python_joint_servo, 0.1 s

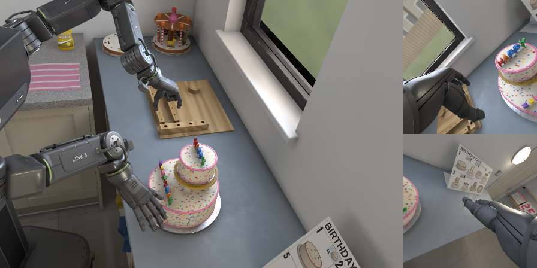R joints 111 39 -122 112 60 -73 105, 545 -179 1131, 0 0 -100, 90 -43 0, 26, tips 58 74 72, 27 109 92, 5 116 97, -17 109 93, -38 93 80. L joints 121 40 -122 113 67 -74 99, 543 184 1193, 1 2 -100, -92 -40 -2, 42, tips 13 -2 105, 13 -76 106, 6 -37 62, -8 -34 55, -18 -33 50. Torso joints 880. Base. Camera 678 -719 1909, -1 75 -67, 98 12 12
right.servo_j([1.933, 0.686, -2.124, 1.947, 1.045, -1.277, 1.830])
right.gripper.move(0.026)
right.move_thumb(0.058, 0.074, 0.072)
right.move_index(0.027, 0.109, 0.092)
right.move_middle(0.005, 0.116, 0.097)
right.move_ring(-0.017, 0.109, 0.093)
right.move_little(-0.038, 0.093, 0.080)
left.servo_j([2.109, 0.705, -2.137, 1.975, 1.177, -1.291, 1.726])
left.gripper.move(0.042)
left.move_thumb(0.013, -0.002, 0.105)
left.move_index(0.013, -0.076, 0.106)
left.move_middle(0.006, -0.037, 0.062)
left.move_ring(-0.008, -0.034, 0.055)
left.move_little(-0.018, -0.033, 0.050)
torso.move(0.880)
base.move(0.000, 0.000, 0.000)

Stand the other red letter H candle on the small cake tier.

finish()
